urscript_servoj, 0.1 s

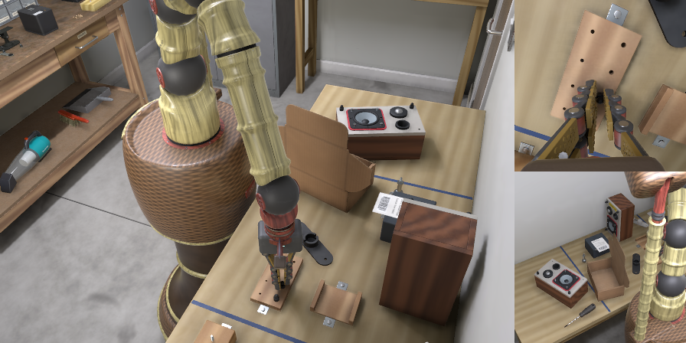R joints 37 17 38 98 0 28 -152, 429 -301 40, -1 1 -100, 91 42 0, 9. Torso joints 286. Base. Camera 692 -876 935, -35 66 -66, 91 41 -7
servoj([0.6507, 0.2944, 0.6545, 1.7127, 0.0054, 0.4869, -2.6591])
rq_move(238)
set_torso([0.286])
set_base([0.000, 0.000, 0.0000])

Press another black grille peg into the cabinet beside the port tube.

servoj([0.6500, 0.2867, 0.6515, 1.7171, 0.0053, 0.4932, -2.6583])
rq_move(239)
